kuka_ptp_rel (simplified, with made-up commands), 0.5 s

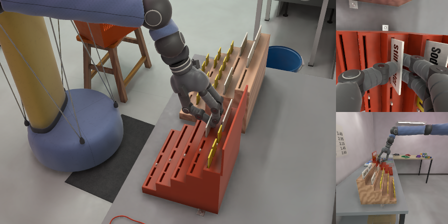R joints 108 69 -115 78 -61 0 112, 852 -751 173, 39 -7 -92, 89 -20 40, 0, tips 0 -2 173, 15 19 180, -15 20 180. Torso joints 729. Base. Camera 938 -1644 1054, -16 71 -69, 98 18 -4

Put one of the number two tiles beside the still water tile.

GRIP(13.2)
SET_thumb({thumb_x 0.0, thumb_y -3.3, thumb_z 1.5})
SET_index({index_x 0.0, index_y 1.4, index_z -1.3})
SET_middle({middle_x 0.0, middle_y 1.9, middle_z -1.0})
